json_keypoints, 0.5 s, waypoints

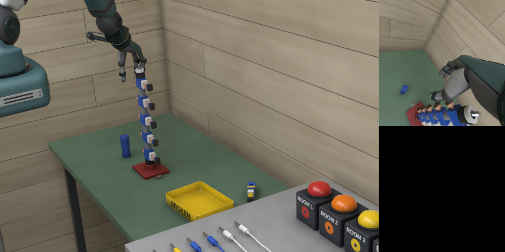R 544 346 1017, -4 10 -99, 90 43 1, 56, tips 16 11 125, 21 82 126, 4 82 126. Base. Camera -279 -1469 1600, 46 81 -37, 85 -52 -8
{"arm": {"points": [548.2, 333.2, 1135.8, 509.6, 329.3, 1016.1, 578.2, 361.9, 1017.0], "thumb": [15.6, 11.3, 124.9], "index": [20.8, 82.4, 125.8], "middle": [3.7, 82.2, 125.6]}, "base": [0.0, 0.0, 0.000]}

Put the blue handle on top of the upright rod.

{"arm": {"points": [528.8, 422.2, 948.7, 499.9, 397.3, 828.8, 557.7, 446.6, 828.7], "thumb": [15.7, 10.7, 124.8], "index": [20.7, 82.3, 125.8], "middle": [3.7, 82.1, 125.6]}}
